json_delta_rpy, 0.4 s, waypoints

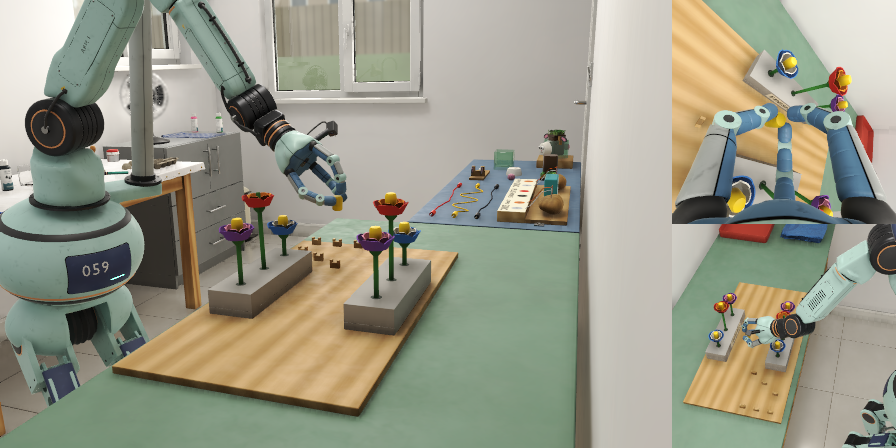R 538 231 176, 79 9 -60, 36 -87 34, 15, tips 0 -17 147, 11 6 144, -14 9 147. Base. Camera 1316 -598 406, -67 70 -25, 73 68 -3

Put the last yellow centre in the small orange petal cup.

{"arm": {"position": {"x": -25.7, "y": -110.3, "z": 64.0}, "rotation": {"roll": 1.3, "pitch": 1.4, "yaw": -10.8}, "grip": 0.00, "thumb": {"thumb_x": 0.0, "thumb_y": 4.4, "thumb_z": -1.8}, "index": {"index_x": -0.3, "index_y": -0.1, "index_z": -0.2}, "middle": {"middle_x": 4.5, "middle_y": -7.3, "middle_z": -3.0}}}
